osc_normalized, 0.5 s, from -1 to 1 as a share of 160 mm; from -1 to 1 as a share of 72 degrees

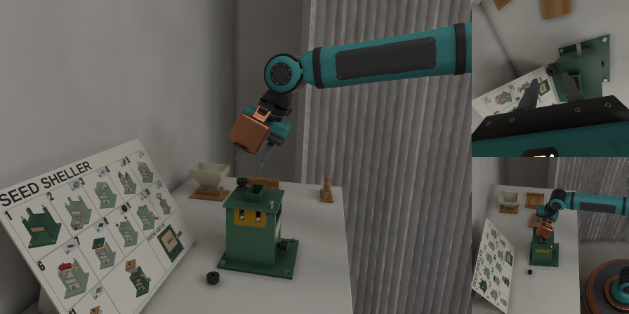R 594 -273 221, 34 -17 -93, -87 33 -38, 45. Camera 659 550 446, -4 -97 -25, -100 4 1

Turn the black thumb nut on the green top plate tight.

[0.045, -0.022, 0.030, -0.031, 0.175, 0.428, 0.17]
